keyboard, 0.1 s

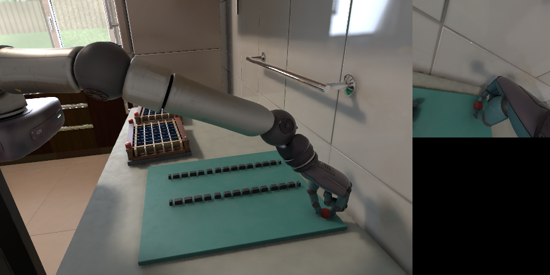R 255 408 481, 3 100 -1, 96 -4 -29, 8, tips 15 28 124, 16 58 126, 6 44 68, -10 40 61, -20 38 57. Base. Camera 437, -3 40 92, 100 6 0

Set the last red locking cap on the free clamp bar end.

> a2 r11 w1 x8
